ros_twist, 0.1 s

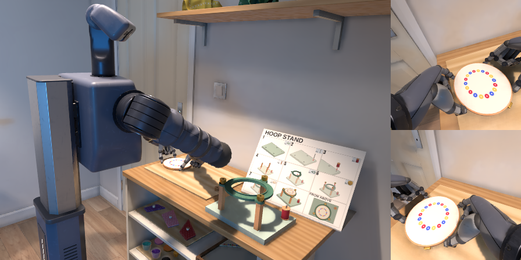R 564 189 22, -12 56 -82, 98 21 0, 62, tips 13 -6 124, 14 99 125, 6 44 74, -10 40 66, -21 39 59. L 542 320 23, 5 -42 -91, -99 -13 0, 53, tips 13 0 124, 14 -93 125, 6 -44 74, -10 -40 66, -21 -39 60. Base. Camera -348 -893 600, 64 72 -26, 76 -65 4

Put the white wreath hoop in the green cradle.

right_twist: {linear: {x: -0.001, y: 0.006, z: 0.001}, angular: {x: 0.00, y: 0.00, z: 0.00}}
right_gripper: {position: 0.046}
right_thumb: {thumb_x: 0.005, thumb_y: 0.011, thumb_z: 0.003}
right_index: {index_x: -0.001, index_y: -0.013, index_z: 0.004}
right_middle: {middle_x: 0.000, middle_y: 0.000, middle_z: -0.010}
right_ring: {ring_x: 0.000, ring_y: 0.000, ring_z: -0.010}
right_little: {little_x: 0.000, little_y: 0.000, little_z: -0.010}
left_twist: {linear: {x: 0.004, y: -0.004, z: 0.002}, angular: {x: 0.00, y: 0.00, z: 0.00}}
left_gripper: {position: 0.037}
left_thumb: {thumb_x: 0.002, thumb_y: -0.011, thumb_z: 0.003}
left_index: {index_x: 0.005, index_y: 0.010, index_z: 0.002}
left_middle: {middle_x: 0.000, middle_y: 0.000, middle_z: 0.000}
left_ring: {ring_x: 0.000, ring_y: 0.000, ring_z: 0.000}
left_little: {little_x: 0.000, little_y: 0.000, little_z: 0.000}
cmd_vel: {linear: {x: 0.000, y: 0.000}, angular: {z: 0.00}}
